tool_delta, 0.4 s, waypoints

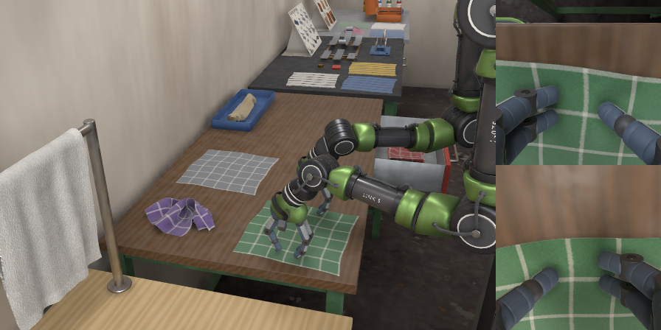R 162 723 1173, 1 100 0, 93 0 -38, 34, tips 0 -26 146, 12 25 147, -12 25 147. L 81 723 979, 0 100 0, -93 0 38, 34, tips 0 26 145, 12 -25 147, -12 -25 147. Base. Camera 1585, -1 45 89, 100 3 0

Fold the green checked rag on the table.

R500500508500500500501t500500500i500500500m500500500 L500500507500500500499t500500500i500500500m500500500 B500500500
